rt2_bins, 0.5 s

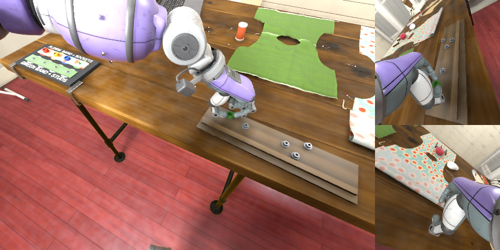R 297 -551 80, 0 -1 -100, 93 -36 0, 19, tips 17 23 106, 17 71 108, 6 43 74, -10 40 66. L 459 -37 16, 1 -3 -100, -18 98 -3, 5, tips 18 -32 106, 18 -61 108, 7 -44 69, -10 -40 61. Base. Head 11 55. Camera 183 14 352, 56 11 -82, 20 -98 0

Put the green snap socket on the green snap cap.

0 128 128 128 128 128 128 204 128 128 128 128 128 128 128 128 128 128 128 128 145 195 154 127 129 176 248 128 128 128 128 128 128 128 128 128 128 128 128 128 128 128 128 128
